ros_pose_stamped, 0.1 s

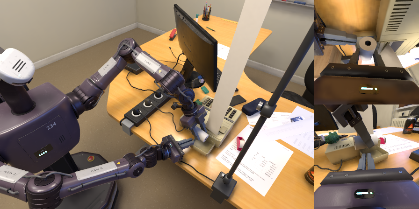R 548 415 49, 40 91 -12, 92 -40 0, 5. L 570 455 88, 47 8 -88, 9 99 14, 40. Camera 747 -68 750, -46 56 -69, 77 64 1
right_pose: {position: {x: 0.5484, y: 0.4155, z: 0.0494}, orientation: {x: -0.627, y: -0.410, z: -0.554, w: 0.363}}
right_gripper: {position: 0.0048}
left_pose: {position: {x: 0.5702, y: 0.4546, z: 0.0879}, orientation: {x: 0.060, y: 0.967, z: 0.058, w: 0.242}}
left_gripper: {position: 0.0399}

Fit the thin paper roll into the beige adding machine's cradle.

right_pose: {position: {x: 0.5481, y: 0.4156, z: 0.0452}, orientation: {x: -0.631, y: -0.413, z: -0.550, w: 0.360}}
right_gripper: {position: 0.0074}
left_pose: {position: {x: 0.5935, y: 0.4537, z: 0.0793}, orientation: {x: 0.015, y: 0.964, z: 0.032, w: 0.265}}
left_gripper: {position: 0.0333}
